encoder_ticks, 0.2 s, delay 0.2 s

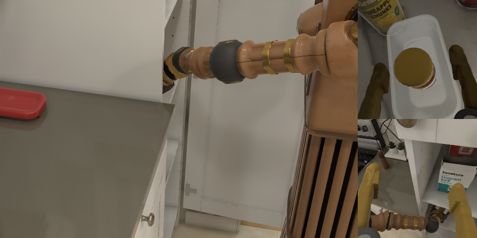R joints 161 45 65 142 68 54 113, 394 -86 1376, 86 36 -35, 25 -91 -32, 100. L joints 67 -15 66 46 27 46 90, 592 -140 857, 72 -17 -67, -24 -97 -1, 89. Torso joints 505. Camera 255 1247 1768, 12 -81 -58, -98 -18 4
3875,2557,2790,3663,2820,2660,3331,100,2814,1872,2795,2571,2361,2567,3067,89,505

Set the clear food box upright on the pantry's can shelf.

3875,2557,2790,3663,2819,2660,3331,100,2799,1862,2790,2539,2356,2548,3066,76,505
